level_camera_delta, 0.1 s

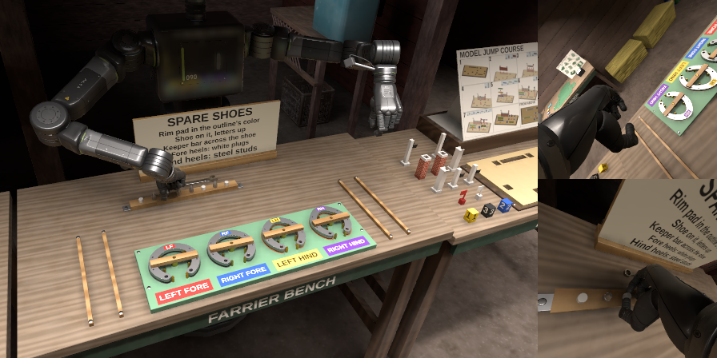R -254 901 1117, 0 100 0, 11 0 99, 2, tips 18 34 106, 18 58 108, 6 44 68, -10 40 61, -21 40 55. L 348 619 1110, 0 100 -1, -7 1 100, 14, tips 18 -26 106, 17 -68 108, 6 -43 74, -10 -40 66, -21 -39 60. Base. Camera 920, 4 59 81, 100 -7 0

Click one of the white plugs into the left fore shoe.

R500476499500501500498t501507497i501492497m500500497r500500498l500500498 L500500500500500500501t500500500i500501500m500500500r500500499l500500499 B500500500
